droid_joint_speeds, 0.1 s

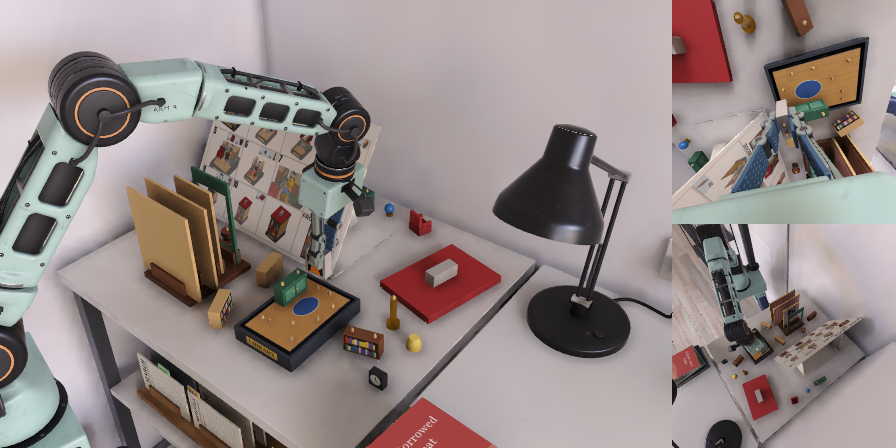R joints 11 30 3 83 9 71 64, 558 -32 109, -4 18 -98, -97 -25 0, 17. Torso joints 185. Base. Camera 25 -810 817, 48 67 -57, 80 -60 -3

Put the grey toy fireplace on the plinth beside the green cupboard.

[0.05, 0.06, -0.02, 0.06, 0.01, -0.10, -0.09, 1.00, 0.000, 0.000, 0.000, 0.00]
